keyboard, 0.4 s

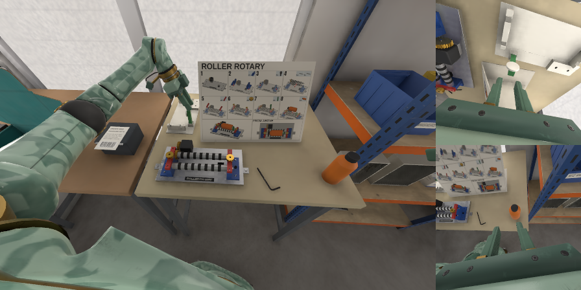R 383 202 156, -9 82 57, 99 -1 16, 34. L -116 369 533, 39 92 -3, 5 1 100, 26. Base. Head 20 49. Camera 487, 0 76 65, 100 0 0

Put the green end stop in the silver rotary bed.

L> d1 f31 w1 e2
